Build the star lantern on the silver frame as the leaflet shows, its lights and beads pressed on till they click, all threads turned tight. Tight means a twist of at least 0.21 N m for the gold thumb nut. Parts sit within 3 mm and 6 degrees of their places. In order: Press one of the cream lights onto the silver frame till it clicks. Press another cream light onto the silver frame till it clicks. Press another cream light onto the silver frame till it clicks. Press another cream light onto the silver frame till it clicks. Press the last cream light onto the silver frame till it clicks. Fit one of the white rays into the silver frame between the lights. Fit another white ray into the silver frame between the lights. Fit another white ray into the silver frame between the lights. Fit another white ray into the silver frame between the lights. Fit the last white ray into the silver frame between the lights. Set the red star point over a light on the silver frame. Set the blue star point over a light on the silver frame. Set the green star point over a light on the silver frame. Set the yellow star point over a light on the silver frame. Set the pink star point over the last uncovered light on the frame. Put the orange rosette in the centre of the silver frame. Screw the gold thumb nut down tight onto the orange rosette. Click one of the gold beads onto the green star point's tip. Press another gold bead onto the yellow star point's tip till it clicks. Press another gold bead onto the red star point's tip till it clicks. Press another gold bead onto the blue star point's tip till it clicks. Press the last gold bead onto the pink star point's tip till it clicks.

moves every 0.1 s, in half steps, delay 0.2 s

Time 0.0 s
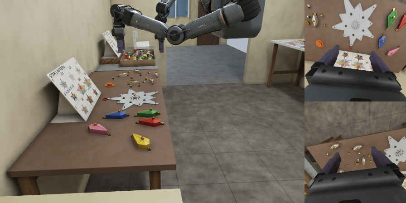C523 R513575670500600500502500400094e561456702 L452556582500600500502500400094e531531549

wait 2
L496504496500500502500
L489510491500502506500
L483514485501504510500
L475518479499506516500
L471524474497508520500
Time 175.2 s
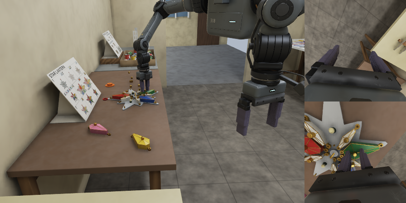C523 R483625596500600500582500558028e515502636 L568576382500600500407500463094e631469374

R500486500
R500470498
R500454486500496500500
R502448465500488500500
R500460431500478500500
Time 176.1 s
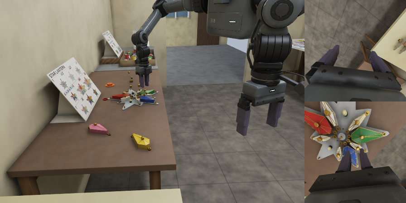C523 R483613578500600500569500572028e508501630 L568576381500600500407500463094e631469374

R502500376500460500500e423512400
R500500376500460500500
R503500380500462500500
R503500378500462500500
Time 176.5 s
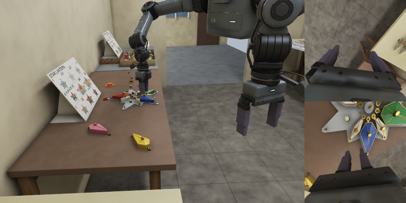C523 R483613551500600500543500590028e491504609 L568576381500600500407500463094e631469374

R502500376500460500500
R503500378500460500500e468504378
R503500378500460500500
R501498378498462500500
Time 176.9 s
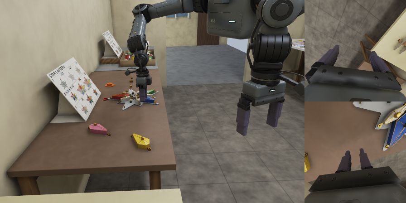C523 R484614527500600500518500598028e484507590 L568576381500600500407500463094e631469374

R503500378500462500500
R503500378500460500500
R502500376498460500500
R503500378498462500500e527498377
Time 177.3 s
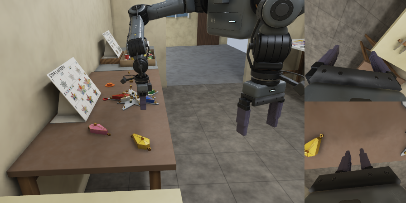C523 R484614499500600501487499599028e481508563 L568576382500600500407500463094e631469374

R503500380500462500500
R501506382500462502500
R501516392500464502500
R502520418498474500500
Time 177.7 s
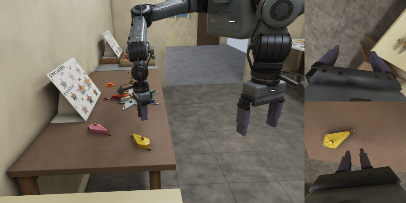C523 R485614472501600500458500591028e487508535 L568576382500600500407500463094e631469374

R499520451498484500500
R497512480
R499504494
hold
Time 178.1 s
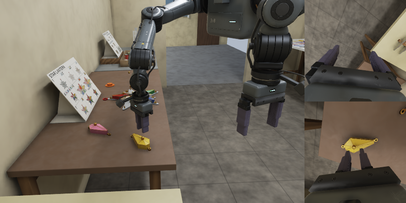C523 R485618453500600500439500579028e500512515 L568576382500600500407500463094e631469374

hold
hold
hold
R500500500
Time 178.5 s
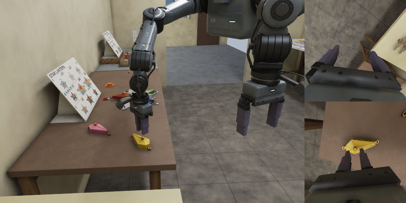C523 R485618452500600500440500580028e500512515 L568576381500600500407500463094e631469374

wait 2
R500508498
R500516498
R500528500
R500538502
R500532500
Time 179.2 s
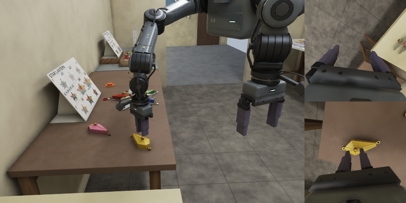C523 R485620452500600500440500580028e501513514 L568576381500600500407500463094e631469374

R500520498
R498510500
hold
hold
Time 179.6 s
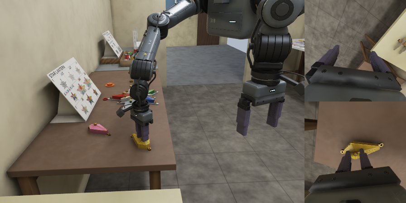C523 R485627452500600500440500580028e505518512 L568576381500600500407500463094e631469374

R500500500500500500471
hold
hold
hold
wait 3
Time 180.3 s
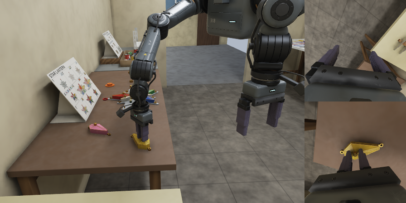C523 R485627452500600500440500580012e505518512 L568576382500600500407500463094e631469374

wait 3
R500486500
R500468502
R495444517
R492426536500502500500
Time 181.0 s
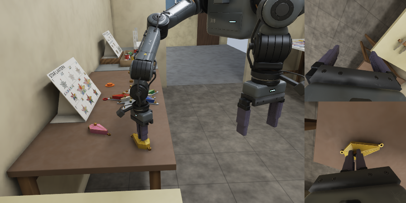C523 R485626452500600500439500580011e504518513 L568576382500600500407500463094e631469374

R488430569500504500500
R485446598500506498500e431450602
R484468615502508498500
R483488619502508498500
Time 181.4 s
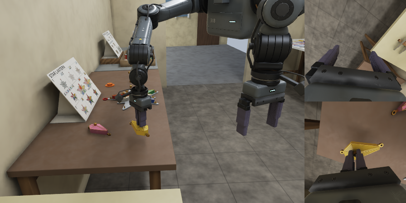C523 R484612461499600500441500580011e492507525 L568576381500600500407500463094e631469374

R483500621500508500500
R481500623500508500500
R481500623502508498500
R483500619502508498500
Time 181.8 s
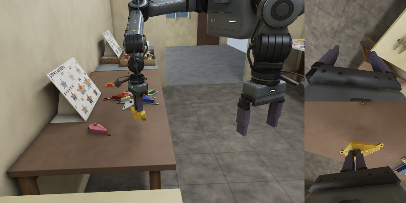C523 R479607490499600499446500584011e480501558 L568576382500600500407500463094e631469374

R483502619500508500500e503484607
R483502621500508500500
R481500621500508500500
R481500619502508500500
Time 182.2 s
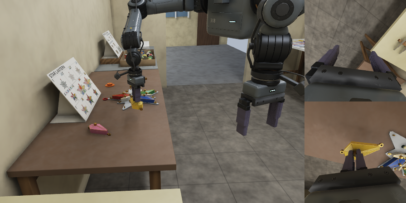C523 R475607517500600500452500588011e481498582 L568576381500600500407500463094e631469374

R483500619502508500500
R483500619500508500500e539486595
R481500621500508500500e547488593
R481500619500508500500e557508593
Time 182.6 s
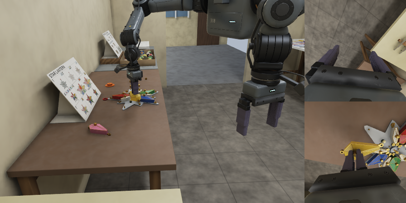C523 R471607544500600500457500590011e489496605 L568576381500600500407500463094e631469374

R483502621502508500500
R483502621502508500500
R481500619500508500500
R482502617500508500500
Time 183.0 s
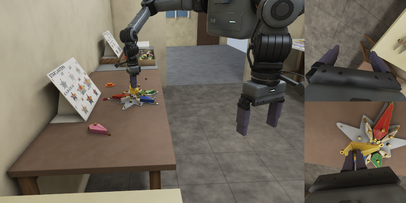C523 R467607571500600500463500593011e501496624 L568576382500600500407500463094e631469374

R483514609500508502500
R485524596500506502500
R491526567500504500500
R494522534
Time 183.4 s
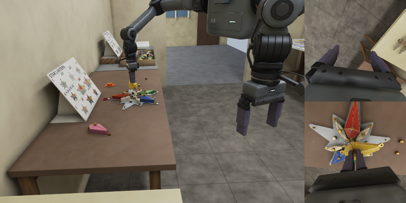C523 R463609594500600500468500595011e510497632 L568576382500600500407500463094e631469374

R496514513
hold
hold
hold
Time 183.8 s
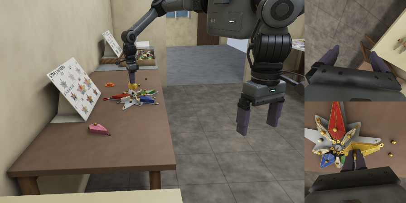C523 R462614603500600500470500595011e512498634 L568576381500600500407500463094e631469374

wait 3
R500502500500502500500
R498508500
R498520500500502500500
R500528500
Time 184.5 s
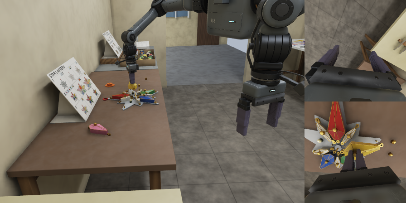C523 R462614603500600500471500596011e511498633 L568576382500600500407500463094e631469374

R502528500
R500522500
R500520500
R500520500
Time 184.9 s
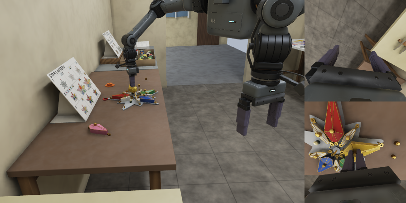C523 R462620603500600500471500596011e509500631 L568576382500600500407500463094e631469374

R500520500
R500516500
R500512500
R500508502
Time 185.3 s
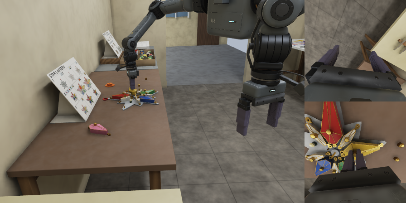C523 R462624603500600500471500596011e508502630 L568576382500600500407500463094e631469374

hold
hold
R498502500500500500517
hold
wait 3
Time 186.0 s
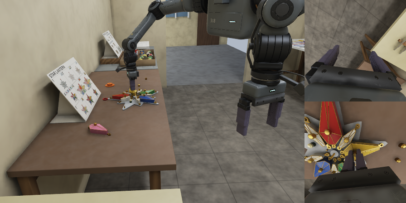C523 R462625603500600500471500596011e507502629 L568576381500600500407500463094e631469374

hold
hold
hold
R500486500
R500472498
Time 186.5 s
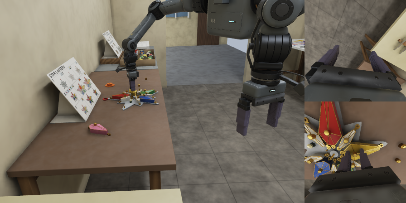C523 R462626604500600500471500596028e507502629 L568576382500600500407500463094e631469374

R496454489500498502500
R493444471500496502500
R482456442499490504500
R473476415497484507500
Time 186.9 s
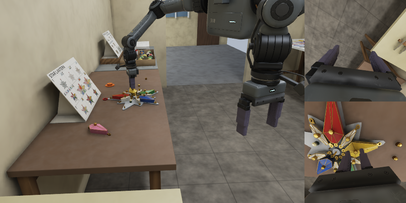C523 R461618601499600500470500595028e510499632 L568576382500600500407500463094e631469374

R469492396497482507500
R466498388497482509500
R466500386495482509500
R466500386495480507500e452504437
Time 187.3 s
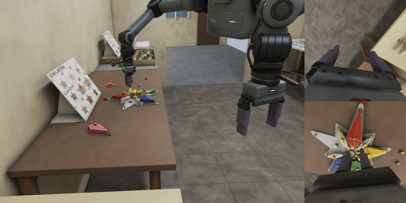C523 R456613585495600498461500592028e504499626 L568576382500600500407500463094e631469374

R466500388495480507500e451500429
R464500387494480509500
R466500388494480509500
R466500388494480509500
